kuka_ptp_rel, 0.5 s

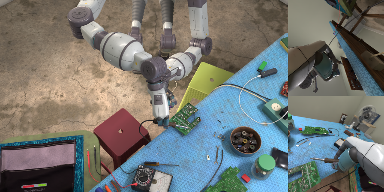R joints 134 16 -85 71 62 -67 62, 1001 93 120, 3 17 -99, 100 2 4, 6, tips 23 40 153, 24 76 155, 9 56 79. L joints 56 14 -30 106 -74 -32 -26, 863 121 19, 70 56 44, -64 77 3, 0, tips 25 -46 133, 27 -68 135, 9 -55 78. Torso joints 168. Camera 1746 44 1397, -56 -3 -83, -6 100 0

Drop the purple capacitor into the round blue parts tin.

R: PTP_REL {A1 -2.31, A2 0.34, A3 0.77, A4 0.77, A5 -6.55, A6 0.92, A7 16.21}
R: GRIP(0.0)
L: PTP_REL {A1 7.14, A2 2.64, A3 -0.51, A4 10.52, A5 39.85, A6 -19.72, A7 -22.78}
L: SET_thumb({thumb_x 0.0, thumb_y -3.1, thumb_z -1.0})
L: SET_index({index_x 1.0, index_y 3.2, index_z -1.2})
